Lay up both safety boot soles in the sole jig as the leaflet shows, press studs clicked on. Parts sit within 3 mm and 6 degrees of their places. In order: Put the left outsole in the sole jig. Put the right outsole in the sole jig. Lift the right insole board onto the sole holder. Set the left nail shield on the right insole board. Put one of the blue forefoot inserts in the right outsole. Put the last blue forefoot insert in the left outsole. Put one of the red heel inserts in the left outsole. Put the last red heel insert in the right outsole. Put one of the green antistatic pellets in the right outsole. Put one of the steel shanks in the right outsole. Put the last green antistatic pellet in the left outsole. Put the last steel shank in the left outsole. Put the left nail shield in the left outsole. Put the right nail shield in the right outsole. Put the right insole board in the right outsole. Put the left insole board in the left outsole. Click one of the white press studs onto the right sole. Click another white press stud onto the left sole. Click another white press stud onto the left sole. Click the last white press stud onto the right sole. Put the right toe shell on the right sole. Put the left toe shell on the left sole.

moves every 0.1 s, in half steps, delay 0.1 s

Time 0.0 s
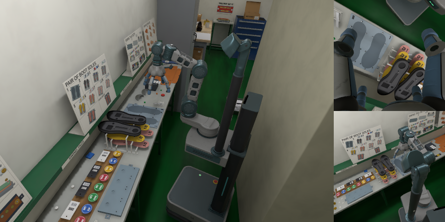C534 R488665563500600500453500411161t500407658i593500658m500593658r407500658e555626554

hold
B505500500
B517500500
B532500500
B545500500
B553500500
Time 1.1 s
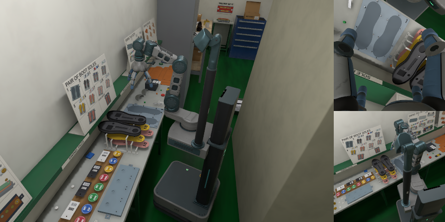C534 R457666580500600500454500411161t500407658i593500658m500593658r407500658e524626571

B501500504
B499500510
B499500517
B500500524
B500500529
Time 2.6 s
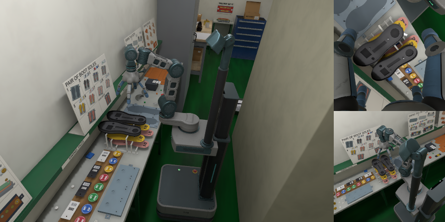C534 R452665529500600500497500400161t500407658i593500658m500593658r407500658e516626550

B500500578
B500500580
B500500582
B500500584
B500500586
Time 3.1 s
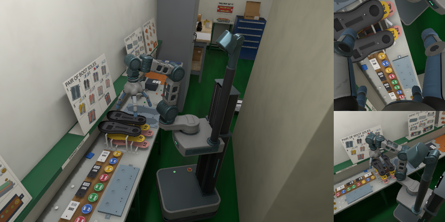C534 R461665496500600500527500404161t500407658i593500658m500593658r407500658e516626535

B500500586
B500500586
B500500586
B500500586
B500500585
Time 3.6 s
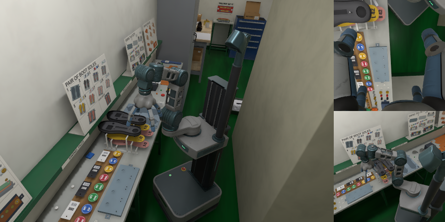C534 R482665465500600500556500417161t500407658i593500658m500593658r407500658e520626520

B500500583
B500500581
B500500578
B500500576
B500500573
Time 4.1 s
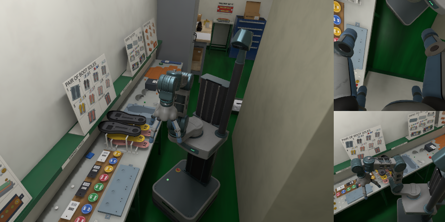C534 R508665444500600500578500438161t500407658i593500658m500593658r407500658e529626508

B500500569
B500500565
B500500561
B500500557
R498500500 B500500551
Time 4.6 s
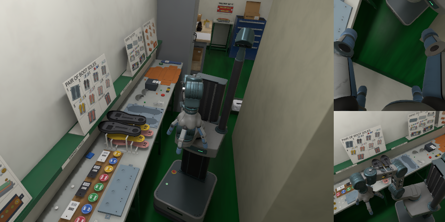C534 R534665434500600500591500458161t500407658i593500658m500593658r407500658e538626501

B500500546
B500500541
B500500536
B500500530
B500500524
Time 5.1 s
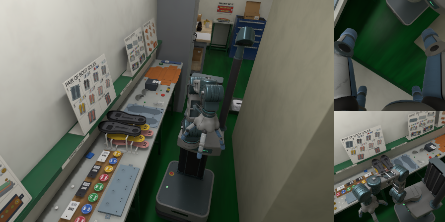C534 R550665431500600500596500472161t500407658i593500658m500593658r407500658e545626498

B500500518
R498500500 B500500512
B500500506
B495500502
B482500500
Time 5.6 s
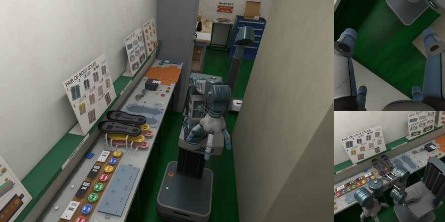C534 R555666430500600500597500476161t500407658i593500658m500593658r407500658e547626498

B466500500
B456500500
B455500500
B461500500
B475500500
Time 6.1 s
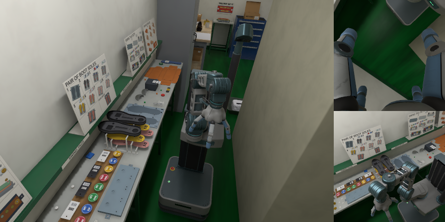C534 R560665451500600500597500477161t500407658i593500658m500593658r407500658e552626518

hold
R498502494
hold
hold
hold
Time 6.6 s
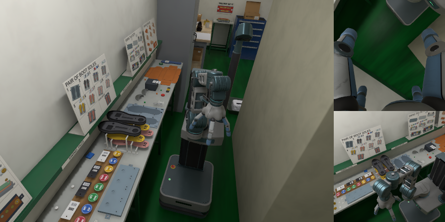C534 R560665454500600500597500476161t500407658i593500658m500593658r407500658e552626520

hold
hold
hold
R483506513500510500500t500509500i491500500m500491500r509500500
R463512528500522500500t500512500i488500500m500488500r512500500
